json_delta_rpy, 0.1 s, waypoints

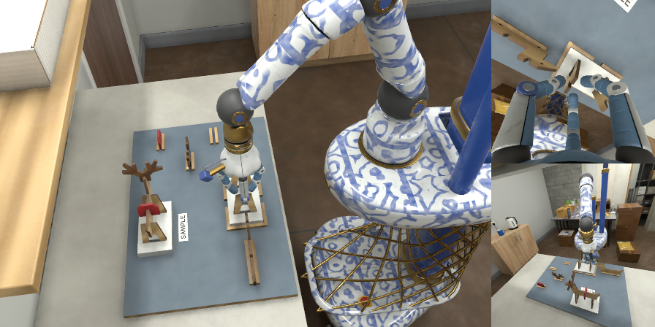R 448 120 955, 1 6 -100, 2 -100 -6, 28, tips 0 -22 147, 19 11 146, -19 11 146. Base. Camera 463 806 1858, -3 -65 -76, -99 10 -6

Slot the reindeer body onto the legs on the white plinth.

{"arm": {"position": {"x": 0.4, "y": 21.1, "z": 28.2}, "rotation": {"roll": -1.0, "pitch": -1.0, "yaw": 15.1}, "thumb": {"thumb_x": 0.0, "thumb_y": 0.1, "thumb_z": 0.0}, "index": {"index_x": -0.3, "index_y": 0.2, "index_z": 0.0}, "middle": {"middle_x": 0.4, "middle_y": -0.4, "middle_z": 0.0}}, "base": {"forward": 0.2, "left": -0.1, "turn_left": 0.0}}
